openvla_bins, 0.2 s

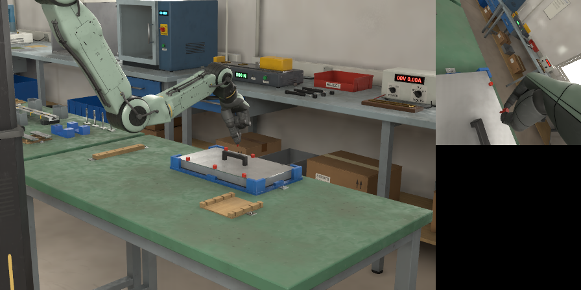R 67 -24 2119, 22 96 19, 27 -24 93, 1, tips 19 41 148, 22 68 150, 8 54 76, -13 51 68. Base. Camera 624, 0 -97 -26

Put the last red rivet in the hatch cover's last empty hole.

167 135 104 128 127 128 0 128 128 128 128 128 128 128 128 128 128 128 128 128 128 128
